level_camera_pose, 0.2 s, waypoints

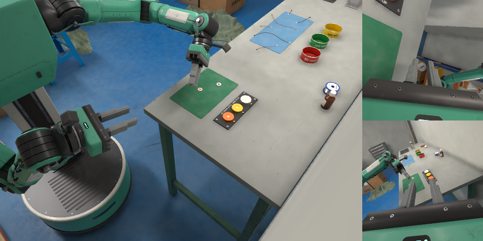R -146 502 425, 79 20 58, 56 15 -82, 30. L 24 654 709, -24 60 -76, -33 -79 -51, 19. Camera 1579, -2 78 63, 100 3 0
R463625356579520558556515418030 L506663427476560424467421449019

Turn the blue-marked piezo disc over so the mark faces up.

R469627364577513562560517422030 L505659424471547417479412458017
